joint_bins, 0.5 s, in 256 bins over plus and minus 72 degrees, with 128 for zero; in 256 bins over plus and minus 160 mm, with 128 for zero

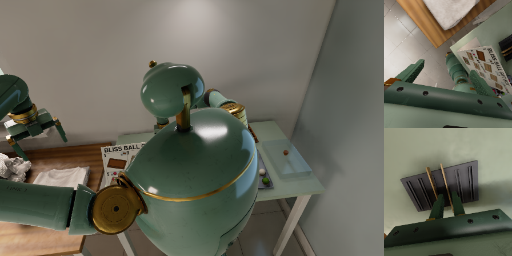R joints 76 42 -95 84 -127 86 59, 496 -260 63, -1 -1 -100, -64 -77 1, 20. L joints 137 51 -112 101 160 -121 88, 425 277 433, 0 0 -100, 0 -100 0, 110. Torso joints 415. Base. Camera -295 303 891, 56 -56 -61, -72 -69 -3

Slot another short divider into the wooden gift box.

122 126 129 123 127 121 130 47 128 128 128 128 128 128 128 255 128 128 128 128
